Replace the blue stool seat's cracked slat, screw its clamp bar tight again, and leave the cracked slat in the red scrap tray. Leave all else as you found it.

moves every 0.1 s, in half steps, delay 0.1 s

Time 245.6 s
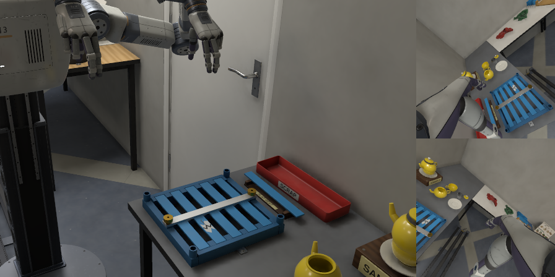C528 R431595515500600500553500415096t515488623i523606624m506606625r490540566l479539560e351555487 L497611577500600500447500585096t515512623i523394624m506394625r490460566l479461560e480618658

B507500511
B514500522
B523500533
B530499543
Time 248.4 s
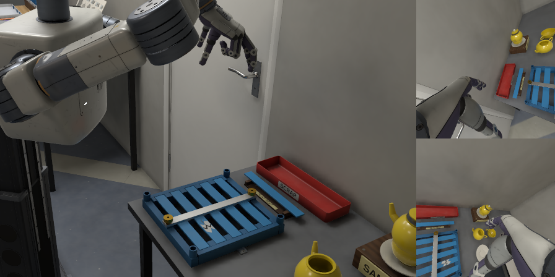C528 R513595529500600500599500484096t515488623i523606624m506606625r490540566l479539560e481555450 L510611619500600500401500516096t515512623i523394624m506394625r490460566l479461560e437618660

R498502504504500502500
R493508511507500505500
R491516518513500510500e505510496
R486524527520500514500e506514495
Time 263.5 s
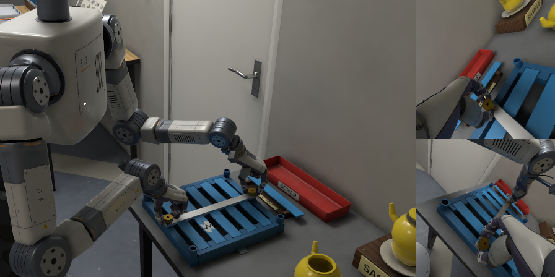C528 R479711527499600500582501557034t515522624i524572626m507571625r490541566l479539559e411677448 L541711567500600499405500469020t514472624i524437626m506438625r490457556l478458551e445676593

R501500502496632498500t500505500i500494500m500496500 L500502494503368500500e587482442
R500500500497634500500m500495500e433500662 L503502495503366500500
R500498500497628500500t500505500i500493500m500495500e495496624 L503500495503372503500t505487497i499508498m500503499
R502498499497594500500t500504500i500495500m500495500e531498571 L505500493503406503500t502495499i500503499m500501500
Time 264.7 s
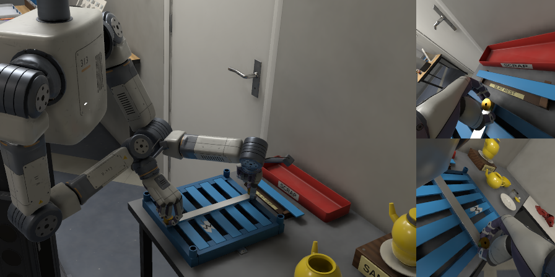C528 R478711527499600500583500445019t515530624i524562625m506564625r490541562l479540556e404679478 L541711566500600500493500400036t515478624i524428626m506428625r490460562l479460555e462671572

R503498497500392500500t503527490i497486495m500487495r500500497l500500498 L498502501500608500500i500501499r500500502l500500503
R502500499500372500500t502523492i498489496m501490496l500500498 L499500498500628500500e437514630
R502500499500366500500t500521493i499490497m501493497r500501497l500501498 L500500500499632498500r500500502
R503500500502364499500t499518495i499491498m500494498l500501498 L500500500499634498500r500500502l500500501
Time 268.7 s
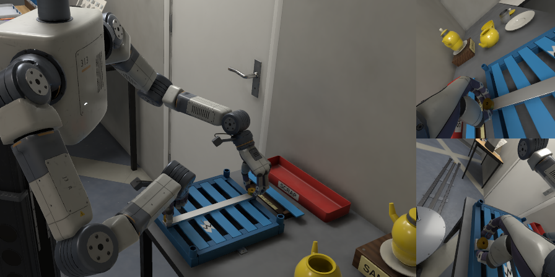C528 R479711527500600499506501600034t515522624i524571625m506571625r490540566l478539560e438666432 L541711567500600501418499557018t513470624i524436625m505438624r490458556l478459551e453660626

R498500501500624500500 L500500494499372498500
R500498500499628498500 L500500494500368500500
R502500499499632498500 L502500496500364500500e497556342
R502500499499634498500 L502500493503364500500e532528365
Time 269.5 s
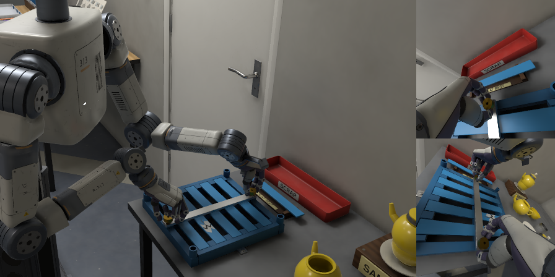C528 R478711527499600501599501483029t515524624i524569625m506569626r490540566l478539560e397678474 L541711566499600500452499412018t514470624i524435624m505439624r490457556l478458551e458673582

R503498500497570500500t500504500i500495500m500495500e545502538 L506500498503430500500t500499500i500499500m500499500
R503498500497530500500t500501500i500496500 L506500498503468500500t500502500i500498500m500498500
R500498503498510501500t501507498i500498499m500497498l500500499 Lt501504500i500496500m500497500
R500500503t502518495i499494498m500494497r500501498l501500497 L503500500t502506500i500494500m500494500r500501502l500501501
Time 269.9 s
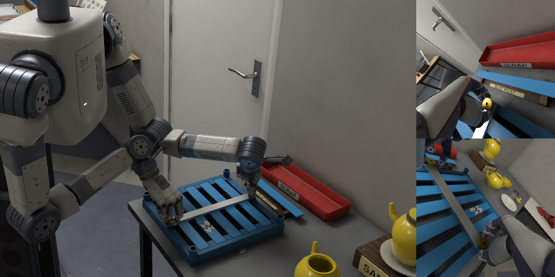C528 R479711526500600500583500444023t515526625i524564626m506564626r490540566l478539560e403679479 L541711566499600500493500400023t513472624i524433625m505435624r490457556l478458551e463671573

R501500502500500500500t503527490i498489496m499489494r500500497 Lt502506500m501493500r500504504l501503503
Rm499488495r500500497l501501497 Lt501503501i500499501m501495501r500501505l500501504
Rt504526491i498488496m499487495r500500497l501500497 Lt500501500r500501503l500501503
Rr500500497l500500498 Li500501500r500499504l501501505
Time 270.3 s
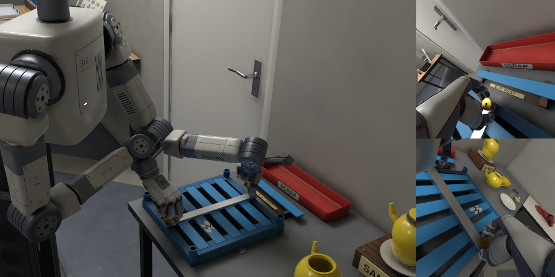C528 R478711527499600500583500444019t514529624i523564625m506564625r490540563l479540556e403679479 L541711566499600501493500400035t515478624i524428625m506428625r490459560l478460554e464671573

R503498500500474500500r500500497l500500498e530506451 L501500502500526500500
R503498500500428500500m500488495r500500497l500500498e550508392 L501500502500572500500r500499503l501500504
R503498500500388500500 L500500500500610500500r500500502l500500502
R501500502500370500500r500501498l500501498 L499502498499628498500e439510633
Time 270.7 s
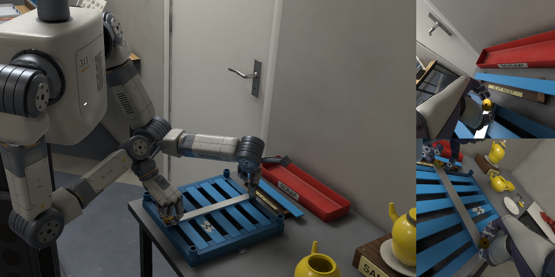C528 R479711527499600500595500468019t515528624i523563625m505562625r490540559l479539553e409679464 L542711566499600501467501406034t515478624i524429625m506428625r490458564l479461559e458673583

R501500502500366500500 L499500498499634498500r500501501
R501498502503366500500 L498502501499632498500r500501501
R501498502503364500500t501527490m500490495r499501499l500501499 L500500500500634500500
R501498502503366500500 L500500500497632500500e499434645
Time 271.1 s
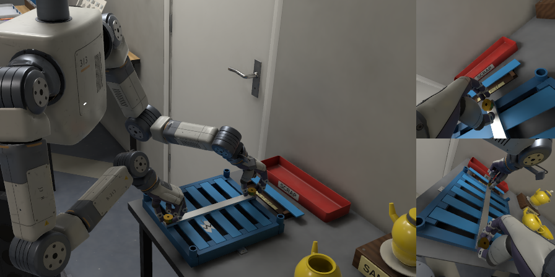C528 R478711527500600499586501552019t516528624i523563625m505562625r491541558l479541552e425672437 L541711566500600502407501464034t515478624i524429625m506428625r490459566l479461559e451670609

R501498502501370502500 L500498500497630500500
R501500502501380502500m500490496r500501499 L500500503497620500500
R501498502501386502500 L501498502497612500500
R501498502503396500500e601436508 L503498503497602500500
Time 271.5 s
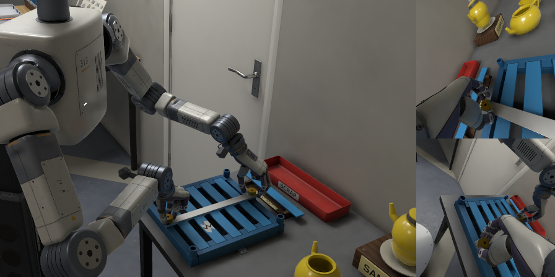C528 R478711527500600498521502598019t516528624i523563625m505562624r490542556l478541551e449657427 L541711565500600502410499544034t515478624i524429625m506428625r490460566l479461559e458654630

R501498502501402502500 L503496503497596500500
R501500502501402502500 L503498503497596500500
R501500502501400502500t500526490r500501499 L504498502496598501500
R501500502501398502500 L504498502496600501500
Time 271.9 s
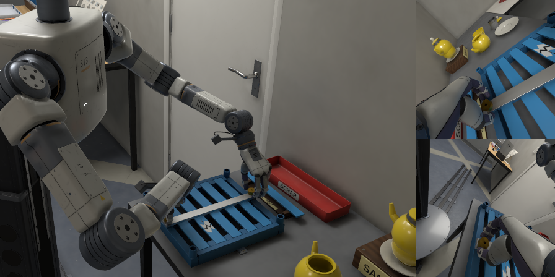C528 R478711526501600499458501591019t516529624i523563625m505562625r490542556l478541551e464649433 L541711566501600502455499589034t515478624i524429625m506428625r490460566l479461559e468646632

R501500502501390502500 L504498499497608500500
R501500502500378500500t499525491 L502500499499622498500
R501498502500368500500 L502500499500630500500
R501498502500366500500 L502498499500632500500t500498500i500501500m500502500
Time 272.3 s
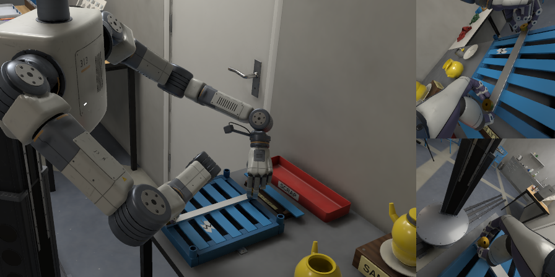C528 R479711526501600500408501539019t516529624i523564625m505563625r490543556l478541551e475645450 L541711566501600500526500597034t515478624i524429625m506428625r490460566l479461559e482644619

R501498502498364501500 L502498499500634500500t500496500i500504500m500505500
R501500502498366501500e507496601 L500498500500634500500
R501500502498366501500e494508586 L500500500503634500500t500496500i500504500m500505500
R501500502500368500500t499522492e488514566 L501498502504632499500t500501500i500504500m500505500
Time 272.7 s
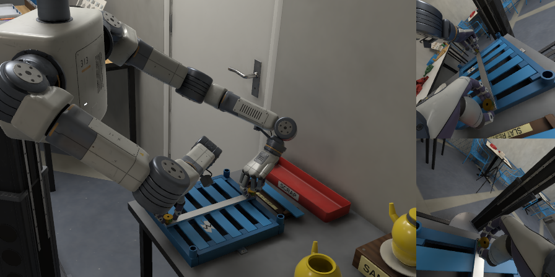C528 R479711526500600501410501455019t515530624i523564625m505563625r490543556l478541551e478643468 L541711566500600498590501543027t515475624i524433625m506433625r490460566l479461559e496639600

R501498502499396498500t499510497i499495498m500495498 L500498500503602500500
R501498502499440498500t501500500i500501500m500501500e497502524 L501498502503558500500t500499500i500499500m500501500
R500500503499508498500t501498500i500503500m500502500 L503502503503490500500t501488498i499504499m500504498r500500499l500500499
R500500500500572500500t500496500i500504500m500504500 L501502502503428500500t502480495i498508498m500507497r500500497l501500497e489506530
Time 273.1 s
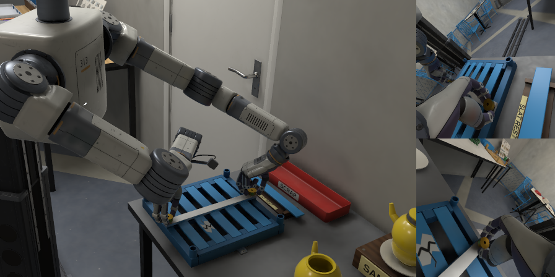C528 R479711527500600501449501414022t516529624i524566625m505565625r490543556l478541551e477644473 L541711566500600499599500488024t515475624i524434625m506437625r490460566l479461559e499637593

R500500500500616500500t500494500i500505500m500506500r500499502l500499502e483528452 L501502502500384500500t502486496i499507498m500506497
R500500500500630500500t500495500i500505500m501506499r500498506l501498505e486520434 L500500500500370500500t503484495i499507498m500507497r500500497l501499497
R500500500500632500500i500502500m501503499r500499505l500499504 L498500501500366500500t503482494i499508497m499508496r500500497l501499497
R499500498501632502500m501500500r500499503 L498500501500364500500t503479493i498510497m499509496
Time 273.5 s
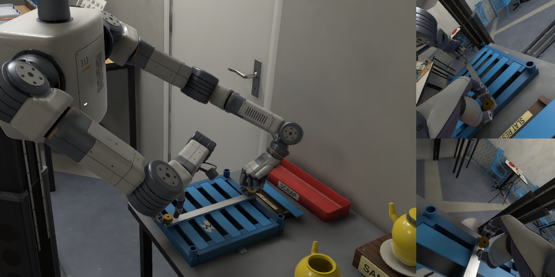C528 R479711527501600500405501469034t516523624i524572625m506572625r490541560l479540554e474648463 L542711566500600500584500555020t514472624i524436625m506437624r490460562l479461556e492640607

R499500498501632502500r500500502l500500502e450538401 L497500500498366501500t504477492i498511497m499510496r500500497l500500498
R499500498501630502500r500500502 L497500500498366501500t504477492l500500498
R500500500500628500500r500500502 L499500498497370500500r500499497l500500498
R499500498500620500500r500500502l500500502 L499500498499378498500l500499498e417502578
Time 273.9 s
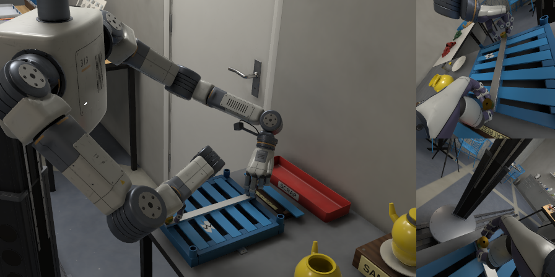C528 R479711527500600500414500552034t515522624i524571625m506571625r490541563l478540557e463656445 L542711566500600501512499599019t514471624i524436625m505438624r490460559l479460553e475645626

R497500500502610499500r500500502 L497500497499388498500e430504557
R499500498502600499500r500500502 L497500497499398498500r499499499
R500500500502594499500l501500501 L499500496499404498500
R500500500502592499500r500499501 L499500496499406498500t505477492l500499499e452536496
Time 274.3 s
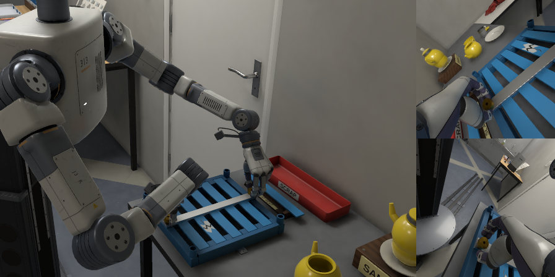C528 R479711527500600499469501595034t515522624i524571625m506571625r490541565l478540558e448661433 L541711566500600501444500583019t513471623i524436625m505438624r490458557l479459552e464646634

R498500501500596500500 L499500496499402498500r500499499
R498500501500600500500 L499500496499398498500
R498500501500610500500e378556533 L500500494500388500500
R500500500500622500500 L502500496500376500500
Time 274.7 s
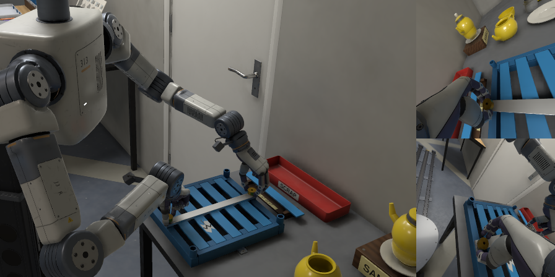C528 R479711527500600499531501595034t515522624i524571625m506571625r490540566l479539559e430669434 L541711566500600500406500534019t513471624i524436625m505438624r490458556l478458551e455658627

R500500500500630500500 L500500497502370499500
R500500500499632498500 L503500497502366499500
R500502500497632500500 L503500497503366500500
R500502500497634500500t499502500i500497500m500497500e394512663 L503500497501364502500e542528349
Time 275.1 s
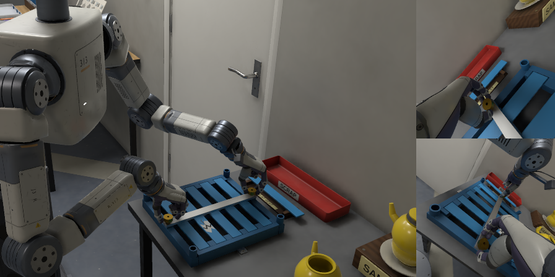C528 R479711527499600501591500541034t516522624i524571625m506571625r490540566l479539559e404679456 L541711566500600500412500453019t513471624i523436625m505438624r490458556l478458551e454672602

R500502500497634500500t499509500i500491500m500495500e439500654 L503500497503366500500
R500500503497630500500i500496500m500495500e505496617 L503500497503368500500t505480494i499509497m500508497
R500498503497598500500t500503500i500496500m500495500e541498570 L503500497503400500500t502491498i499504499m500503499
R504498502497556500500i500499500m500499500e544500531 L503500497503442500500t500501500i500499500m500499500
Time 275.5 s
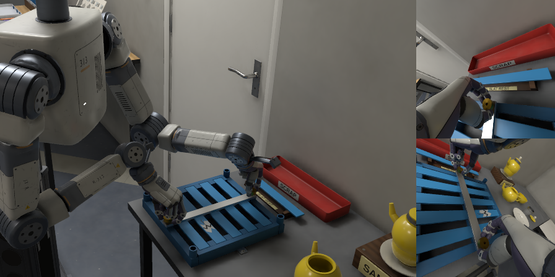C528 R478711527500600501591501458023t514528624i524566625m506567625r490540566l479539559e401678478 L541711566500600500477500403019t513471624i524436625m505437624r490458556l478458551e463671578

R501500502498522501500t502511497i499494499m500495498r500500499l500500499 Lt500503500i500497500m500498500
Rt503522493i499490497m499491496r500500497l500500497 L502500499500492500500t501505500i500495500m500496500
Rt504527491i498488496m499490495 Lt502506500i500494500m500494500r500500503l500501503
Rt504523492i498489496m499491496r500500497 Lt502504500m501494500r500501504
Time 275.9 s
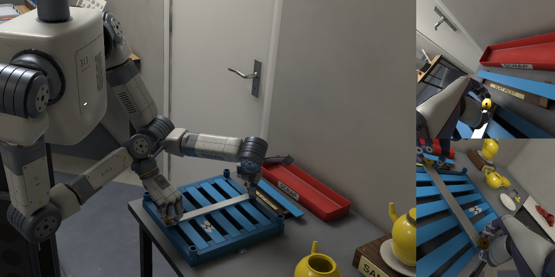C528 R478711526500600500583500444020t513528624i524563625m506564624r490540564l479540557e403679479 L541711566499600500493500400027t513475624i524432625m505433625r490458556l478458551e465670575

Rt504517495i499491497m500493497r500500497l501501498 Li500498500r500503504l501502506
R501498502500482500500t504521493i499489497m500491497l501501498e524504466 L500500500500518500500r500501505l500501504
R501498502500438500500t504524492i498488496m500490496r500500497l501501498e546508406 L500500500500562500500r500501505l500500503
R503500500500394500500t504525491l500500498 L500500503500604500500r500500504l500500502
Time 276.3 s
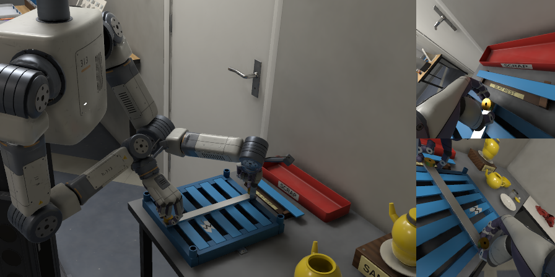C528 R478711527500600500587500450019t513529624i524563625m506563624r490540561l479540555e407679472 L541711566499600500486500401034t515478624i524429625m506428625r490460562l478460557e463671578

R501500502500372500500r500501497l500500498 L498500501499626498500t500500501
R501500502500366500500t504526491l500500498 L498500501499634498500r500500502e447492645
R501500502500366500500l500501498 L500502500499634498500r500500501l501500501
R501500502500364500500r499501499 L500500500499634498500
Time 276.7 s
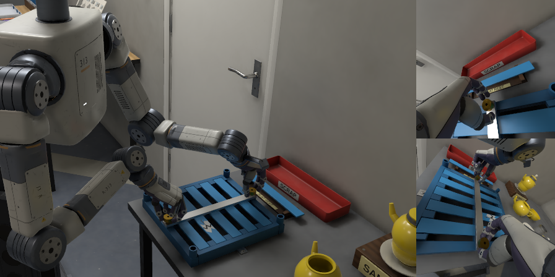C528 R478711527500600499596500528019t514528624i523562625m505563624r491541557l479541552e419676444 L541711566500600501419500441035t515478625i524429625m506428625r490460566l478460558e454671604

R501500502501366502500 L502500499497632500500e495434643
R501500502501370502500 L500500500497630500500l500501501
R503500500501378502500r500501499 L503498503497622500500
R503500500501384502500 L500498503497614500500
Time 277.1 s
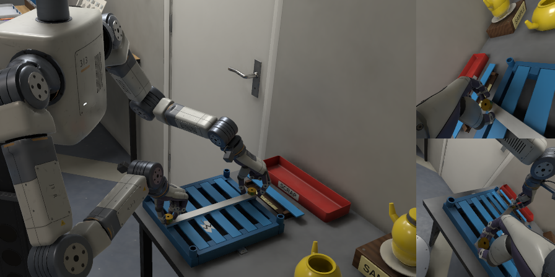C528 R478711527501600498543501590019t514528624i523562625m505562624r490541557l478541551e442661428 L541711565500600502403499523035t515478625i524429625m506428625r490460566l479461559e456658627

R503500500501394502500 L503496503496602498500
R501500502501404502500e585450523 L503498503496594498500
R501500502501408502500t500526491m500492497r500501499 L505498503497590500500
R501500502501408502500 L505498503497590500500
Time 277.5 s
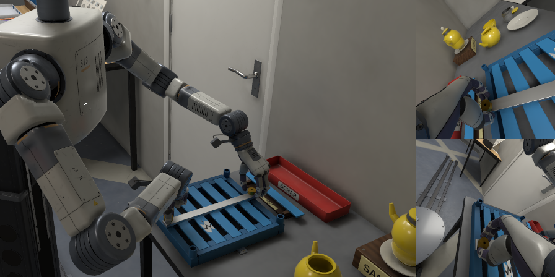C528 R479711527501600499477501597019t516528624i523563625m505562624r490542556l478542551e460651430 L541711566501600501438500578034t515478625i524429625m506428625r490460566l479461560e465645635

R501500502501404502500 L504498502497594500500
R501500502501398502500 L503498500497600500500
R501500502500386500500 L502500499500614500500
R501500502500374500500 L502500499500626500500
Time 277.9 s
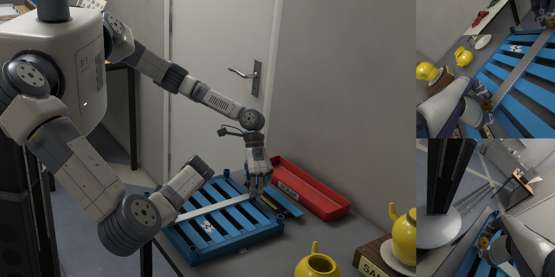C528 R478711526501600500424501565019t515529624i523563625m505563624r490543556l478542551e471646442 L541711566500600500495500600034t515478625i524429625m506428625r490460566l479461560e476644626

R501500502498368501500 L502500499500630500500
R501500502498366501500 L502498499500632500500t500494500i500504501m500507501
R501500502498364501500t499524491i498486495e521486608 L501498502500634500500m500509501e584464392
R501500502498364501500e502500595 L501498502500634500500t500494500i500505500m500505500
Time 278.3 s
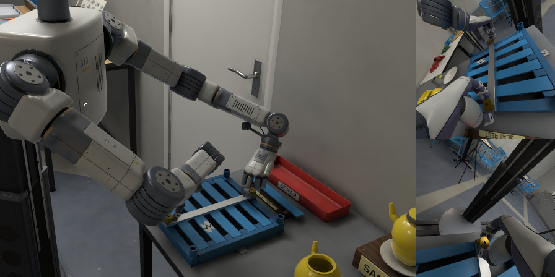C528 R479711526501600501401501487019t515530624i523564625m505563625r490543556l478542551e479642462 L541711566500600499572501570029t515476625i524431626m506432626r490460566l479461560e492640607

R501500502498366501500e491510579 L501498502502632499500t500498499i500502499
R500500503500380500500t500516495i499491497m500493497e490508556 L502500499503620500500t501491497i500505498m500503498r500500499l500499499
R500500503499416498500t501503499i500498499m500498499 L500500500503584500500t501481495i499508498m500508497r500500497l501500498
R498500501499470498500t502498500i500502500m500501500 L501500502503528500500t502473491i498513496m499512495l501500497
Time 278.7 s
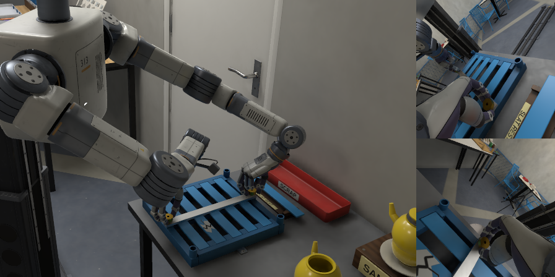C528 R479711527500600501441501419019t512530624i524564625m505565625r490543556l478542551e478643473 L541711566499600498600501496022t516472624i524434625m506436625r490460565l478461559e500635593

R500500500498540501500t501496500i499503500m500503500 L500500503502458499500t501475491r500500497l501499497
R500500500500596500500t500494500i499506500m500505500r500500501l500500501 L500500500502404499500t502474491i498514496m500511496r500500497l501500497
R500500500500626500500t501494500i500506500m500506500r500498504l500499503e484528440 L498500501501374502500t503475491r500500497l500500498
R498500501500630500500i500504500m501504500r500497505e482524426 L498500501501368502500r500500497l500500498
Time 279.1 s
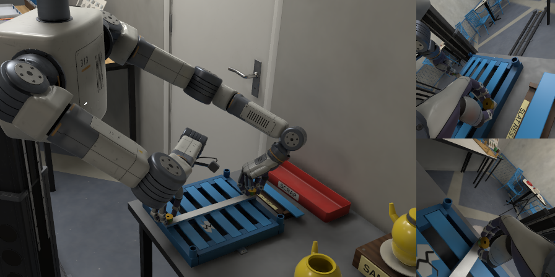C528 R479711527501600501420501440029t514525624i523569625m505569625r490543556l478541551e475647468 L542711566500600499597500526019t514470624i524436625m506438624r490460561l479461555e496638600

R500500500500632500500i500501500m501501500r500498506l501498505 L498500501500366500500r500500497l500500498
R499500498501634502500l500500503 L498500501500364500500e414526615
R499500498501634502500l500500503 L498500501500364500500t506475491i498512496r500499498l500499498
R499500498501628502500t500500501r500500502l500500502 L497500500498368501500
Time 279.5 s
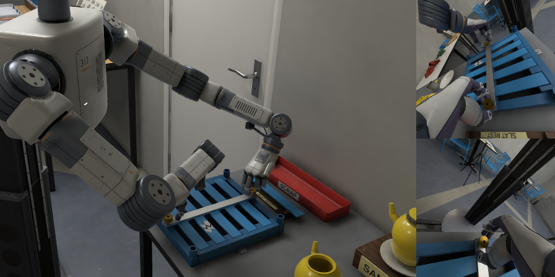C528 R479711527501600500403501522035t515522624i523572625m506571625r490540563l478540556e468653451 L542711566500600500543499590019t513471624i524436625m507438625r490460558l479461553e483643620

R499500498500620500500r500500502 L497500500499376498500
R499500498502610499500r500500502l500500501 L496500498499386498500t506476491r499499499l500499499
R498498501502602499500r500500502l500500501 L496500498499398498500
R500500500502594499500 L497500497497404500500e448510528
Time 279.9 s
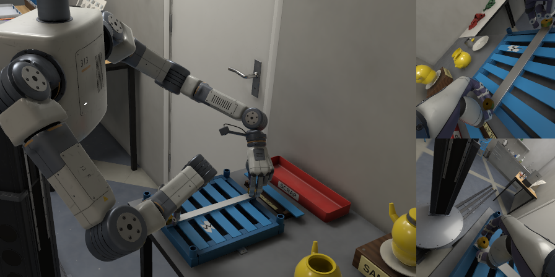C528 R479711527500600499446501584034t515522625i523572625m506571625r490540565l478540558e453660437 L542711566500600501467499594019t514471624i524436625m507438625r490459557l478459552e469644633

R498500501500590500500 L496500495497408500500t506475491r500498499l500499499
R499500498500592500500l501499501 L496500495500408500500
R497498500500596500500 L498500494500404500500
R497500500502602499500 L498500494500396500500t507474491i498513496
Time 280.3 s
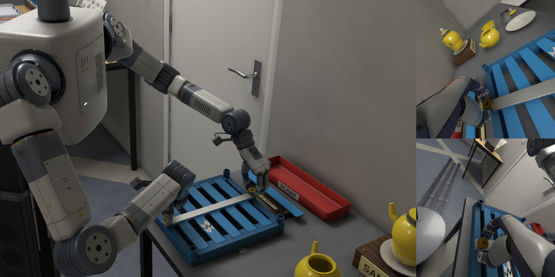C528 R479711527500600499504501600034t515522625i523572625m506571625r490540566l479539559e439665432 L542711567500600501419499559019t514471624i524436625m507438625r490457556l478458551e461650634

R498500501500612500500 L498500494500384497500
R500500500500622500500 L499500496500374497500
R500500500499630498500 L500500494502368499500
R500500500499634498500 L502500496500366500500t507475491i497512496
